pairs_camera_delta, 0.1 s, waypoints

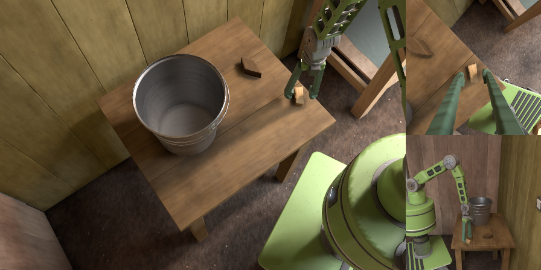R 352 -154 1351, 5 39 92, 100 1 -6, 62. Camera 1997, -5 -39 -92

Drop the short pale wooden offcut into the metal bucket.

position x=+1 y=+7 z=+17 rotation rx=-0.2 ry=+0.1 rz=+0.4 grip=-25
